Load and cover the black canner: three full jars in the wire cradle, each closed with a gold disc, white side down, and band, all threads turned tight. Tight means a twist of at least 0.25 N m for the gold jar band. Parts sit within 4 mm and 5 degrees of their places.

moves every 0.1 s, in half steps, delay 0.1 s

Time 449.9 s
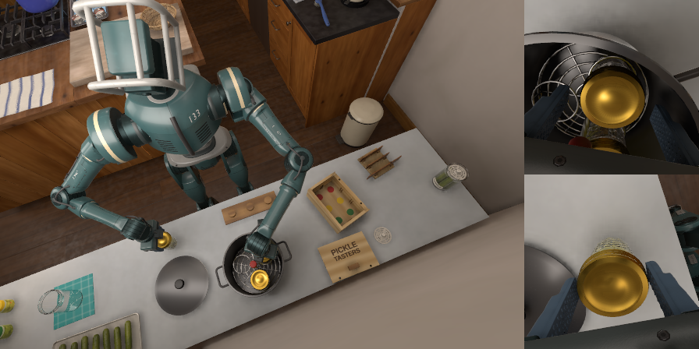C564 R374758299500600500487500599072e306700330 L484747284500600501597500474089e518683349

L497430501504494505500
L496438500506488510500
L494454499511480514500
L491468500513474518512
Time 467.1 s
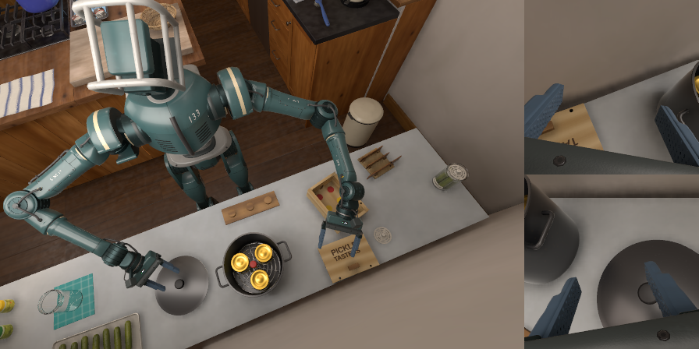C564 R398739259566568468440521423070e306665312 L549723281480559422403500525100e543683396

R475510496488476501500
R476514499487474498500e483536525
R475526501485470499500e488548523
R473542500485466499500
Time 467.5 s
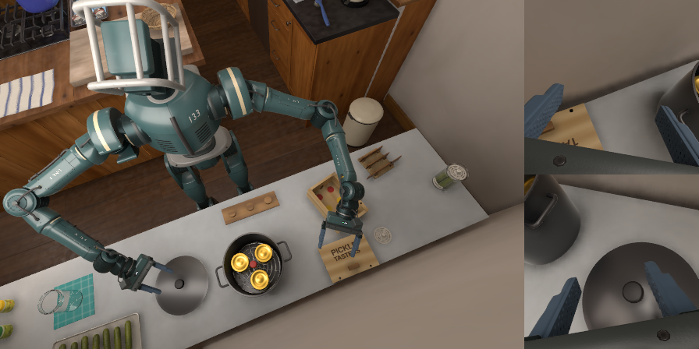C564 R392742258571565474456513411070e303672316 L549723281480559422403500525100e543683396

R476558499483466498500
R482568500483468498500
R488560501487476500500
R492546503491484500500
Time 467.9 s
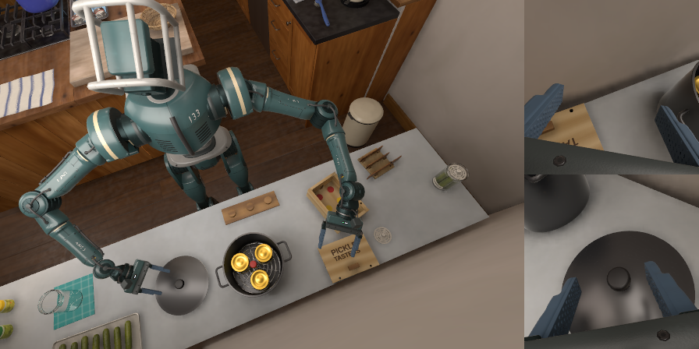C564 R387754258577562485478503402070e306682316 L549723281480559422403500525100e543683396

R496524503
hold
hold
hold
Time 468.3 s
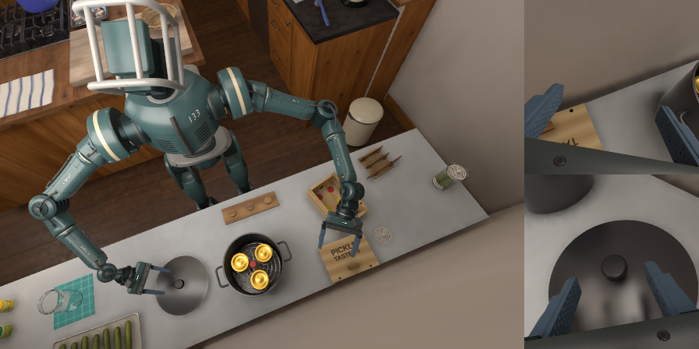C564 R386759258578561486483500401070e307684316 L549723281480559422403500525100e543683396

hold
L494500499503492504500
L485502499505484507500
R500500500500498500500 L478502500506476510500
L472504502510470512500
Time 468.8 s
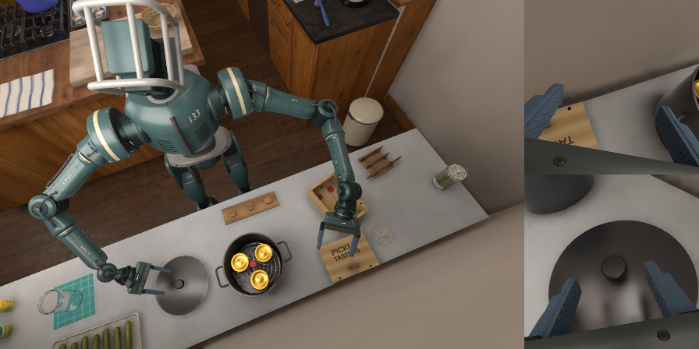C564 R386759258578562487483500401070e307684316 L547723280484560421401496517100e544681397

R501500498500500500500 L470504501511468514500
L469504500510466516500
R500500500 L469504500510466516500
L470506502511466514500
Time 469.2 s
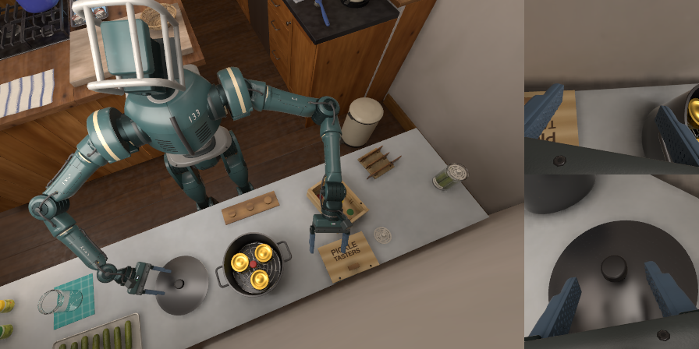C564 R387759258578562487484500401070e307684316 L540723280496564423402484492100e544679397

L470504501511466514500
L470504501510464516495
L470504502510466516500
L470504502511466514500
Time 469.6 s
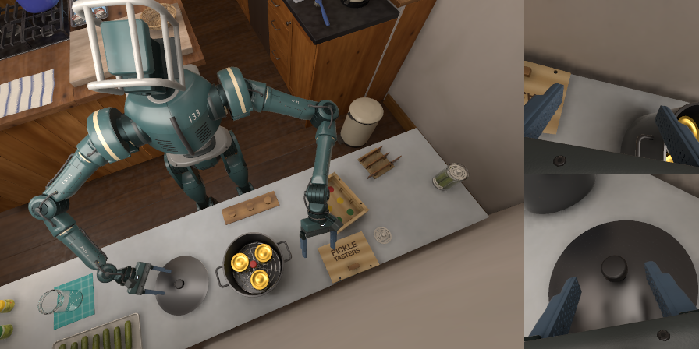C564 R387759258578562487484500401070e307684316 L533725281508570429409475466095e543682393

L468504502509466513500
L468504502508466515500e490508468
L467504503510466516500
L467504503511468514500
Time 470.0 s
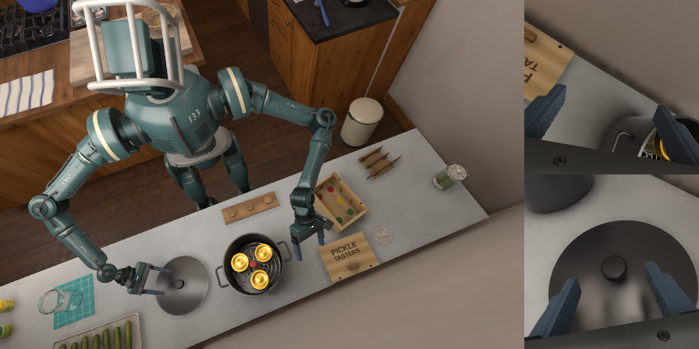C564 R386759258578562487484500401070e307684316 L526725281517576437425469442095e540684386

L467506503511468514500
L468504502510468516500
L468504502510466516500
L465504502509466513500
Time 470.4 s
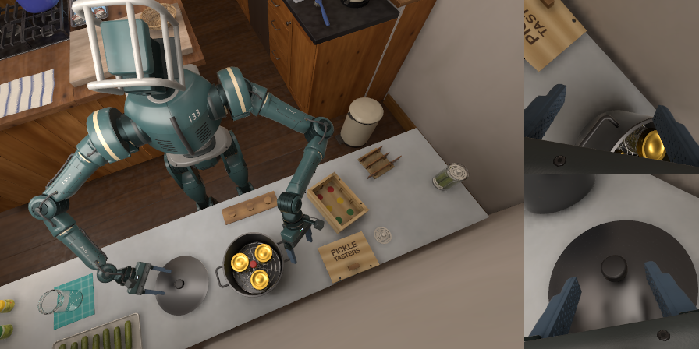C564 R387759258578562487484500401070e307684316 L519726282521583448446466423095e536687377

L465504502509468513500
L464504504511468514500
L464504504511468514500
L465504502511468514500
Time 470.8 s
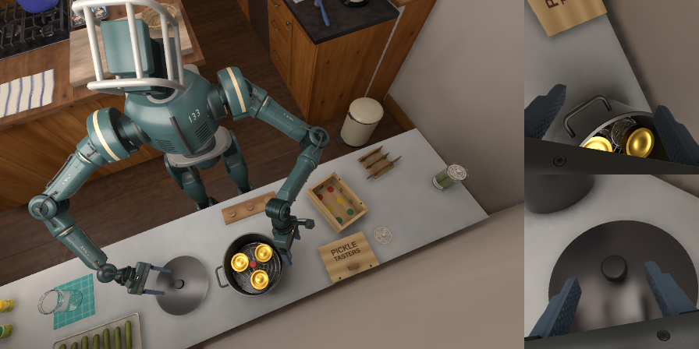C564 R387759258578562487484500401070e307684316 L511727282524589460471467410095e531690369

L465504502510466516500
L464504504508466515500
L464504504509468513500
L464504504511468514500
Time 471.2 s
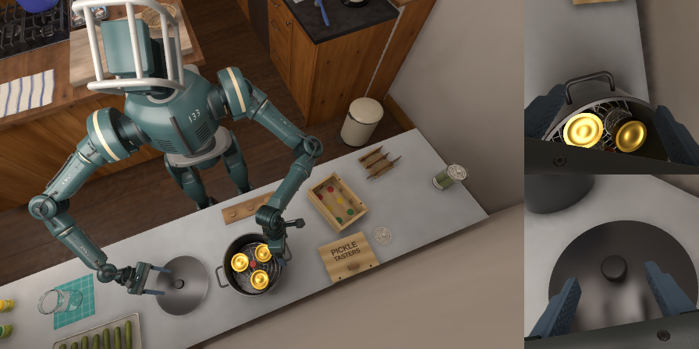C564 R387759258578562487484500401070e307684316 L503728283522594473499472404095e525692362

L463502501510468516500
L462502503510468516500
L462504503509468513500
L462506503509468513500
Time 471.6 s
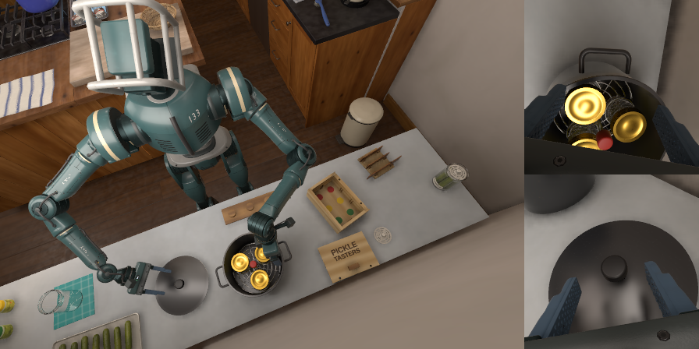C564 R387759258578562487484500401070e307684316 L494729284516598485526481405095e519694356

L463510501511468514500
L465518502511468514500
L470530502509468513500
L477540502509470513500
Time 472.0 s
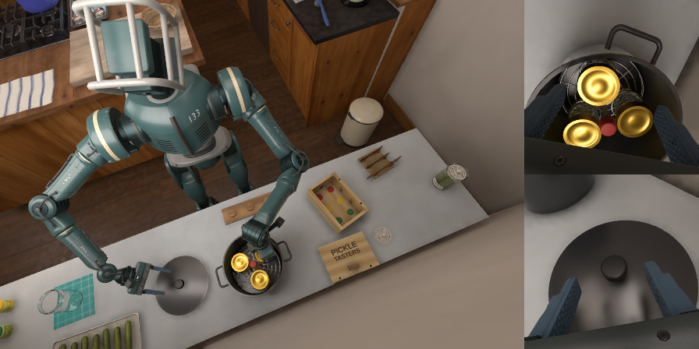C564 R387759258578562487484500401070e307684316 L486732284507600495550492414095e513697352

L484542501505476512500
L490536502503484508500
L496520500503492504500
L498506499
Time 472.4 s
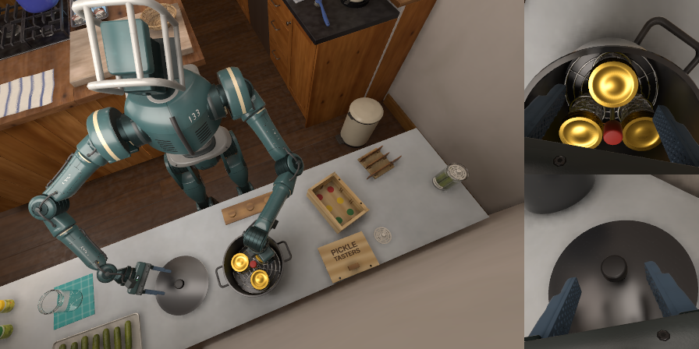C564 R387759258578562487484500401070e307684316 L483741285500600500564500423095e510700353

L500500500500500500500
hold
hold
hold
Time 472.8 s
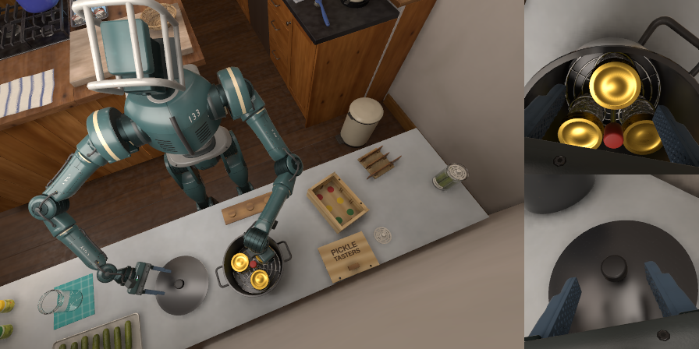C564 R387759258578562487484500401070e307684316 L483741285500600500564500423095e510700353

L502520496500500500493
L505540496
L505548498
L503546499
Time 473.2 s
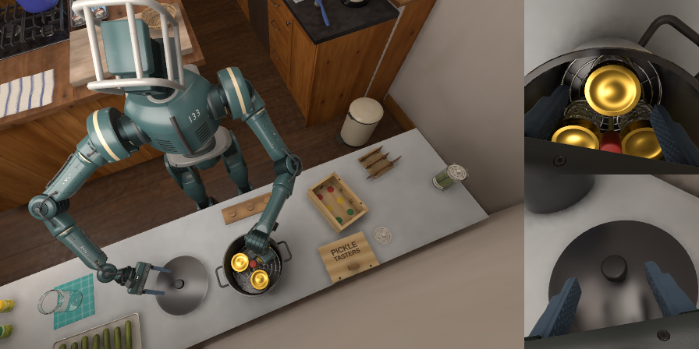C564 R387759258578562487484500401070e307684316 L484748284500600500564500424088e509702354

L501540498497500501500
L501532498
L500518500500500500500
hold
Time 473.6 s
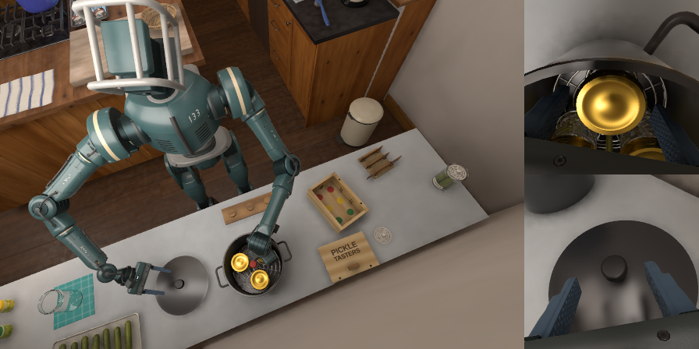C564 R387759258578562487484500401070e307684316 L484755284500600500564500423088e508704355

hold
hold
L502502501
L502504501500500500472
hold
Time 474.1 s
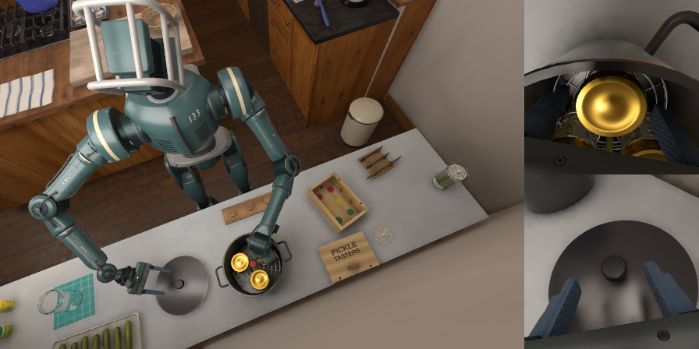C564 R387759258578562487484500401070e307684316 L484755284500600500564500423085e508705355

L500502500
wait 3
L500500500
L500498500
L502494501
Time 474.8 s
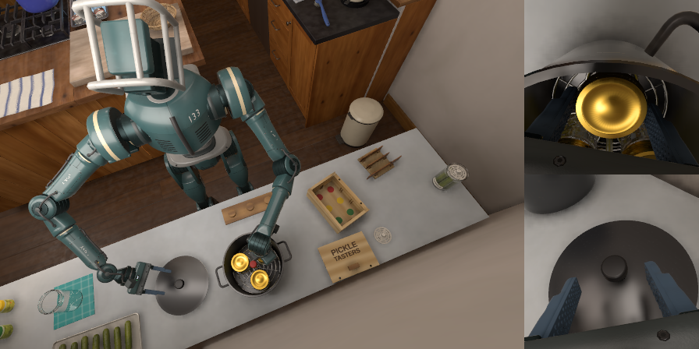C564 R387759258578562487484500401070e307684316 L484755284500600500564500423072e508705355

L501496503
L501500503
L500502500
L500504500500500500516
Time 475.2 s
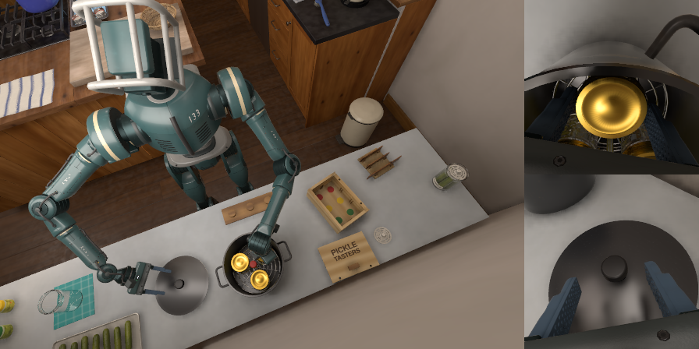C564 R387759258578562487484500401070e307684316 L484755284500600500564500423072e508705355

hold
hold
hold
hold
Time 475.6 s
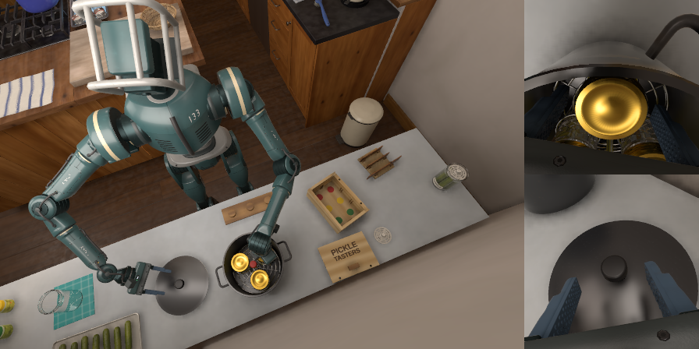C564 R386759258578562487484500401070e307684316 L484756284500600500564500423088e508705355

hold
L500476500
L502450501
L502434501
L500430500
